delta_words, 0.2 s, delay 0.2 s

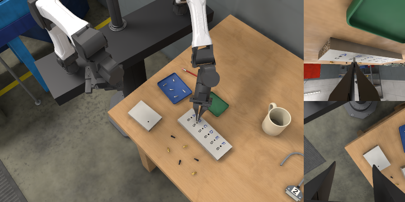R -209 819 559, 0 100 1, 100 0 8, 75. L 121 985 468, -17 63 -76, 98 2 -20, 4. Camera 1024, -5 87 49, 100 6 0

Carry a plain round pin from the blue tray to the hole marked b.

R right 0 L down 2 near 2 tipaway 0 close 4
